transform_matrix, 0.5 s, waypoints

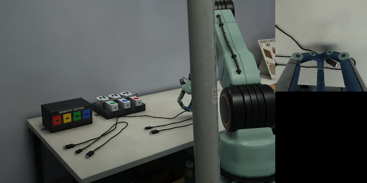R 478 -301 37, 9 12 -99, -61 -78 -15, 0, tips 0 -6 133, 7 2 134, -6 2 134. Base. Camera -467 661 525, 78 -56 -29, -58 -82 1
matrix: 0.785 -0.612 0.090 0.478 -0.619 -0.777 0.116 -0.301 -0.001 -0.147 -0.989 0.037; gripper: 0.000; thumb: 0.000 -0.006 0.133; index: 0.007 0.002 0.134; middle: -0.006 0.002 0.134
base: 0.000 0.000 0.000

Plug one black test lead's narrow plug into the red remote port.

matrix: 0.381 -0.915 0.129 0.439 -0.924 -0.377 0.061 -0.310 -0.007 -0.143 -0.990 0.035; gripper: 0.032; thumb: 0.000 0.016 0.110; index: -0.024 -0.014 0.095; middle: 0.024 -0.014 0.095
